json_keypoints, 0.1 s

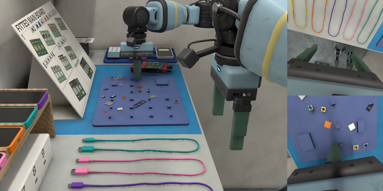R 555 -343 19, -1 14 -99, 100 0 -1, 0. L 404 226 141, 0 0 -100, 0 -100 0, 110. Base. Camera 572 722 426, -3 -91 -41, -100 4 0
{"right": {"points": [555.8, -359.3, 138.1, 544.5, -342.7, 19.4, 564.5, -342.6, 19.2]}, "left": {"points": [404.2, 226.4, 261.3, 404.2, 161.2, 141.3, 404.2, 291.2, 141.2]}, "base": [0.0, 0.0, 0.000]}

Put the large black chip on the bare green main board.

{"right": {"points": [556.1, -366.8, 136.7, 544.4, -347.9, 18.4, 564.5, -347.9, 18.1]}, "left": {"points": [404.5, 225.9, 261.5, 404.5, 160.8, 141.6, 404.5, 290.8, 141.5]}}
